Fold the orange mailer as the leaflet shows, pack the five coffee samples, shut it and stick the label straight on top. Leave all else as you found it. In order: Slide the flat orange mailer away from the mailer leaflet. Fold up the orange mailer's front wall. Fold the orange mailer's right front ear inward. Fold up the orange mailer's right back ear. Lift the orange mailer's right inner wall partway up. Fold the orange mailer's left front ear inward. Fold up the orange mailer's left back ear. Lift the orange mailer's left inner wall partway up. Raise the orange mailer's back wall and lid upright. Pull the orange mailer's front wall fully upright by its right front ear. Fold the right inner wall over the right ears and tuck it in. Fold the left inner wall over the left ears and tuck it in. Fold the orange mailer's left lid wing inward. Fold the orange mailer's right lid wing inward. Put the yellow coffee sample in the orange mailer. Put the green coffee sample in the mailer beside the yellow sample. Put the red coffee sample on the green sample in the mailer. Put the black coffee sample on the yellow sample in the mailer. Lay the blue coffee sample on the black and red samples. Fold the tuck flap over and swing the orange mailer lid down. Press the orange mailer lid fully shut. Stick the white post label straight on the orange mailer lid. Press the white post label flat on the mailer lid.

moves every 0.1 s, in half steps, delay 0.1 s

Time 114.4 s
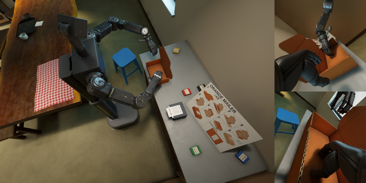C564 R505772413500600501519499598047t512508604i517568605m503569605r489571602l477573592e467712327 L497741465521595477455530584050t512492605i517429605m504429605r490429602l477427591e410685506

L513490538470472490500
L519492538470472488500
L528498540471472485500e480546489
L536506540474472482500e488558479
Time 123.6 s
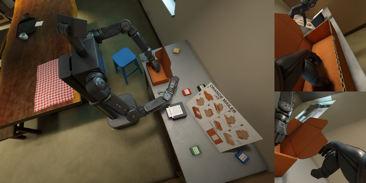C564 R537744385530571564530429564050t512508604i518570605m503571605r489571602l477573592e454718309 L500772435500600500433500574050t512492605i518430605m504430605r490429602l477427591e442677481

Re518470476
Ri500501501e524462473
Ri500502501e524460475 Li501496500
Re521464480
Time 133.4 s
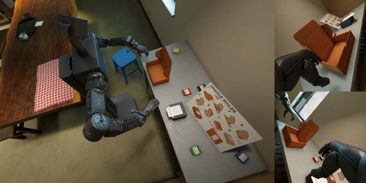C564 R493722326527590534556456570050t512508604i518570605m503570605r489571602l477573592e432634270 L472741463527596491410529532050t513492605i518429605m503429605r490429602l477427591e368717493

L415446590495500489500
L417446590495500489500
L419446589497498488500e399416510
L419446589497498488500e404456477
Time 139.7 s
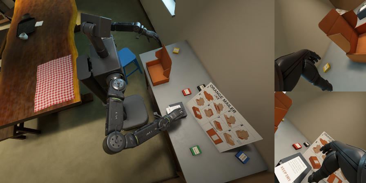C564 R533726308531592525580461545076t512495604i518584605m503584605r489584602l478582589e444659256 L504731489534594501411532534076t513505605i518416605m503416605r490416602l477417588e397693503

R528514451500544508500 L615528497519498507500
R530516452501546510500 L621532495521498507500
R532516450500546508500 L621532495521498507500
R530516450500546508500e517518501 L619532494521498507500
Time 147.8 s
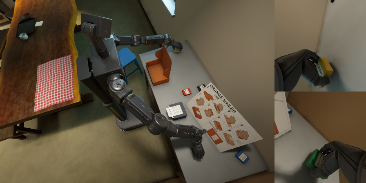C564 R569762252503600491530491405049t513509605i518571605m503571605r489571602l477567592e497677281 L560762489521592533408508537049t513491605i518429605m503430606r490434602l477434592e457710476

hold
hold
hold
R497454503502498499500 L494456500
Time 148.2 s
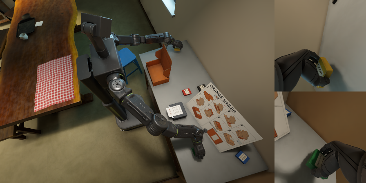C564 R569761252502600491530491405049t513509605i518571605m503571605r489571602l477567592e497676281 L560761490521592532408508537049t513491605i518429605m503430606r490434602l477434592e457709476

R492414508501494498500 L487416499498500499500
R483402521499482496500 L461398501493500496500
R472418535498470494500 L430408503488502495500
R467444547498460492500 L401430503484502494500
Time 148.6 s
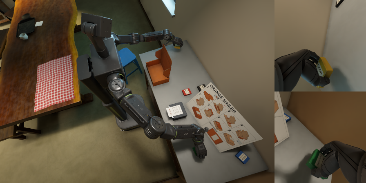C564 R568748253504600491536490407049t513509605i518571605m503571605r489571602l477567592e489669272 L557748489522593530408510537049t513491605i518429605m503430606r490434602l477434592e449709483

R465462551499458490500 L387448503481502493500
R466474551499456490500 L378460503479502491500
R466480551500456492500 L376466503479502491500
R466482551500456492500 L376466503479502491500
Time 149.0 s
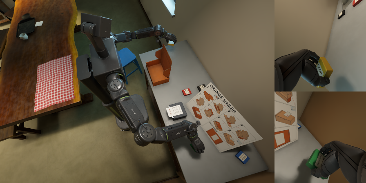C564 R562742262512599492557487419049t513509605i518571605m503571605r489571602l477567592e477667264 L538739489527594521409518537049t513491605i518429605m503430606r490434602l477434592e428709493

R466482551500456492500 L376466502477504492500
R466482549499456490500 L376466502477504492500
R466482549500456492500 L376466503478504494500e371410544
R467484547500458492500 L382468502479502493500e382390539
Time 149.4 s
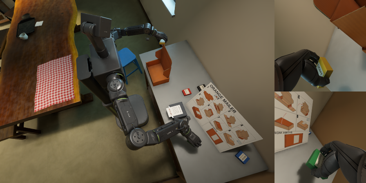C564 R557739271519598495576482437049t513509605i518571605m503571605r489571602l477567592e467667260 L516733489533594508411528535049t513491605i518429605m503430606r490434602l477434592e405700501

R469484544500460492500 L392468499481502493500e394402521
R470486542500462492500 L395468496479504493500e393454490
R471484544500460492500 L391468497479504493500e385514453
R469484544500458492500e452506491 L380466502479502493500
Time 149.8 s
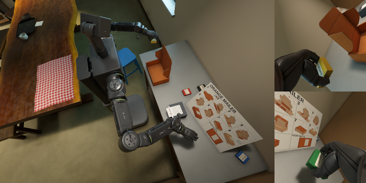C564 R552736279524597500588478457049t513509605i518571605m503571605r489571602l477567592e458667258 L498727489537593497413536533049t513491605i517429605m503430606r490434602l477434592e385690501

R467482547500456492500 L375466506481502493500
R465482547499456490500 L398472506486502494500
R467482547499456490500 L438484503
R470484548499456490500 L476494503496500499500
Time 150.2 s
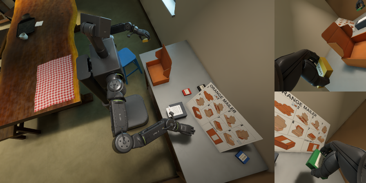C564 R547733287529596506594473482049t513509605i518571605m503571605r489571602l477567592e450667256 L479722488542590487415544530049t513491605i517429605m503430606r490434602l477434592e369699487

R470486548500458492500
R470484548500458492500
R470484548500456492500
R467484547500456492500
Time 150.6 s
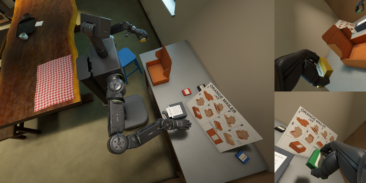C564 R542730296532594513594468506049t513509605i518571605m503571605r489571602l477567592e445666256 L477721489542590486415544529049t513491605i517429605m503430606r490434602l477434592e369699487

R467484547498456492500
R469484546500456492500
R470484548500456492500 L500500500
R470484548500456492500t499523496i499488499m501491498r501496499
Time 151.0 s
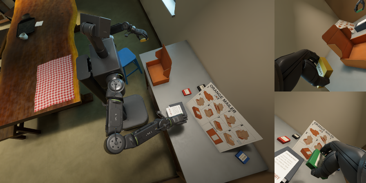C564 R536727304532593520587463531049t513509605i518571605m503571605r489571602l477567592e444661256 L477721489542590486415544529049t513491605i517429605m503430606r490434602l477434592e369699487

R469484546500456492500
R471482545498456492500
R470482548500458492500
R470484548500458492500
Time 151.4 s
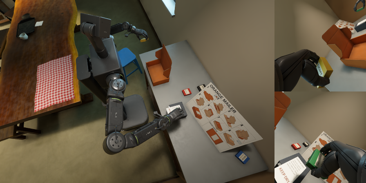C564 R531724312531591527574459553049t512509605i517571605m504571605r490571602l477567592e447655256 L477722489541590486415544529049t513491605i517429605m503430606r490434602l477434592e369699487

R470484548500456492500
R477488536498464494500
R485492521
hold
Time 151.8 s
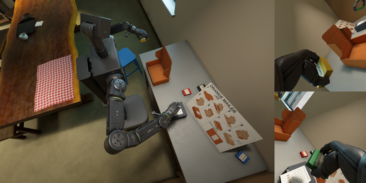C564 R527722320527590534558457569049t512509605i517571605m504571605r490571602l477567592e450652257 L477722489541590486415544529049t513491605i517429605m503430606r490434602l477434592e369699487

hold
hold
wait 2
R499502498 L500500500
hold
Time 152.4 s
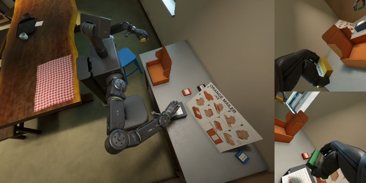C564 R526722321527590534557457570049t512509605i517571605m504571605r490571602l477567592e450652257 L477722489541590486415544529049t513491605i517429605m503430606r490434602l477434592e369699487

hold
R500500500 L499500498
Li501513500m500510498r499501501
hold
hold
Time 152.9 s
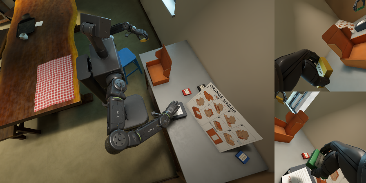C564 R526722321527590534557457570049t512509605i517571605m504571605r490571602l477567592e450652257 L478722489541590486415544529049t513491605i518429606m503430606r490434602l477434592e369699487

B495501500
Lr500502500 B483502499
B472503497
R487494497501500498500 B471504497
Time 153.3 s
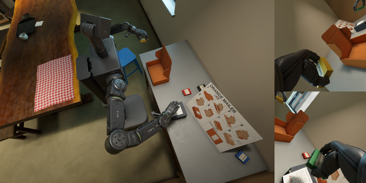C564 R524723320526590534557457570049t512509605i517571605m504571605r490571602l477567592e443652256 L475722488541590486415543529049t513492605i519429606m503430606r489434602l477434592e363699486

B480503498
R502500501
hold
Rt501523496i500488499r500496500
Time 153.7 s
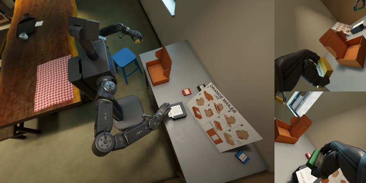C564 R513721318528590534557456569049t512509605i517571605m504571605r490571602l477567592e438652255 L465721486542590486416544530049t513492605i519429606m503430606r489434602l477434592e359699486

hold
R491496496499500498500
L487496499
hold
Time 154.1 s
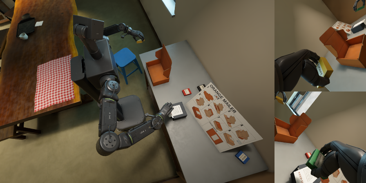C564 R515722318528590534557456570049t513509605i517571605m504571605r489571602l477567592e438652255 L467722486541590486415544530049t513492605i519429606m503430606r489434602l477434592e358699485

hold
Li499513499
hold
hold
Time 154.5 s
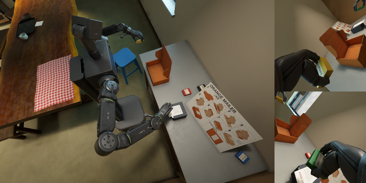C564 R515722318528590534557456570049t513509605i517571605m504571605r489571602l477567592e438652255 L467722487541590486415544530049t513492605i518429606m503430606r489434602l477434592e359699486

hold
L510522468502500506500
L522546438503500512500
L532562414506500515500
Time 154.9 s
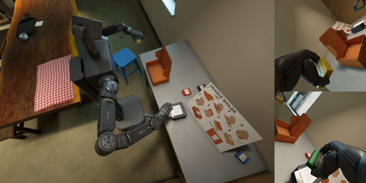C564 R515722318528590534557456570049t513509605i517571605m504571605r489571602l477567592e438652255 L468724484540591486414542530049t513492605i518429606m503430606r489434602l477434592e360698487

L532564408506502515500
L534564405506502513500e555514526
L531564404506502515500e560548506
L533562403508502512500e563580480
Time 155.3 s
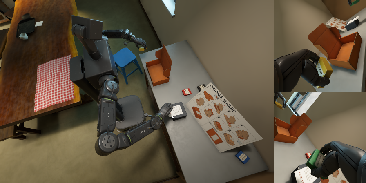C564 R515722318528590534557456570049t513509605i517571605m504571605r489571602l477567592e438652255 L474736468531595489411533532049t513492605i518429606m503430606r489434602l477434592e368699492

L535556403511502511500
L538542400520504505500
L540528399529506500500
L541514403536506494500r501502500
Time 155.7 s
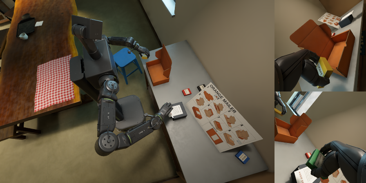C564 R515722318528590534557456570049t513509605i517571605m504571605r489571602l477567592e438652255 L480746452525597498410524536049t513492605i518429606m503430606r489434602l477434592e380717484

L541506410539508491500
L540502414539508491500
L540506420537508492500
L548528447529504498500
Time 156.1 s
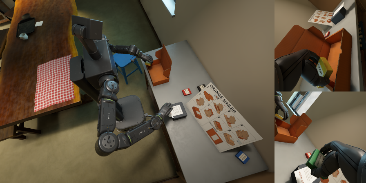C564 R515722318528590534557456570049t513509605i517571605m504571605r489571602l477567592e438652255 L488747437529594519412518545049t513492605i518429606m503430606r489434603l477434592e392730471

L554550479519498507500
L550570501509496510500
L537576506505496509500
L521578507
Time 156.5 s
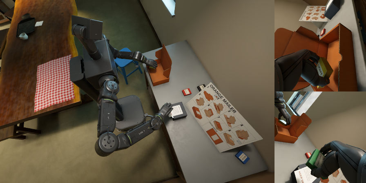C564 R515722318528590534557456570049t513509605i517571605m504571605r489571602l477567592e438652255 L497756432525592530412509546049t513492605i518429606m503430606r489434603l477434592e401734464

L507576504
Rt499523495i501488499 L499564504
L497548503
L499526502
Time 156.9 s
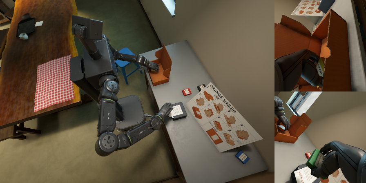C564 R515722318528590534557456570049t513509604i518571605m504571605r489571602l477567592e438652255 L499769433524592531411508546049t513492605i518429606m503430606r489434603l477434592e400735462

hold
hold
hold
Lt500488499i499506500m500505499r501501500
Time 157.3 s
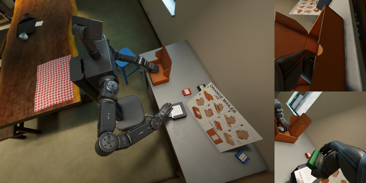C564 R515722318528590534557456570049t512509604i519570605m504571605r489571602l477567592e438652255 L499771433524592530411508546049t513492605i518429606m503430606r489434602l477434592e400735461

Lt501500500i500501500m500501500r500501500
Rt501524496i499489499m500492498 Lt500501500i500499500m500499500r500499500l500499500
Lt500501500i500498500m500498500r500498500l500498500
Lt500501500i500498500m500498500r500496500l500497500
Lt500502500i500497500m500497500r500496500l500496500
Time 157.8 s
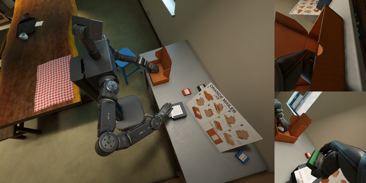C564 R515722318528590534557456570049t512509604i518570605m504571605r489571602l477567592e438652255 L499771433524592530411508546054t513494605i518427606m503428606r489434602l477432592e400735461

Lt500508500i500492500m500492500r500486500l500488498
Lt500512500i500489500m500488500r500483500l500485496
hold
Lm500495499
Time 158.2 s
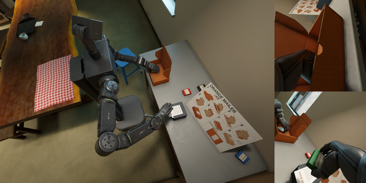C564 R515722318528590534557456570049t512509604i518570605m504571605r489571602l477567592e438652255 L499771433524592530411508546074t513504605i518417606m503418606r489418603l476419589e400735461

L496500501t500501500i499500500
hold
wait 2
Rt502524496 L498480501
L498448501
